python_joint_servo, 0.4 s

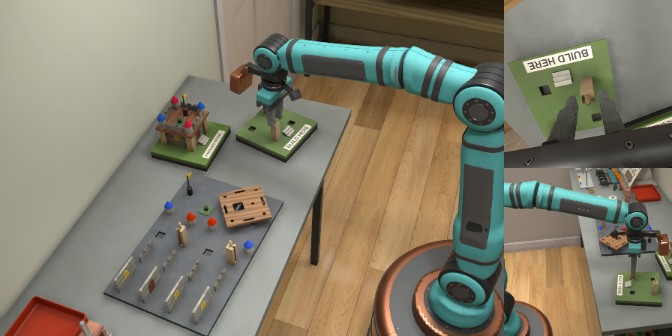R joints 27 4 99 0 77 1, 627 -291 106, 0 0 -100, 48 88 0, 29. Camera 491 995 1214, 11 -69 -71, -99 -12 -4
arm.servo_j([0.473, 0.073, 1.721, -0.002, 1.344, 0.024])
arm.gripper.move(0.029)

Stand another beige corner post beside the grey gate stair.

arm.servo_j([0.353, 0.075, 1.649, -0.002, 1.415, 0.127])
arm.gripper.move(0.035)
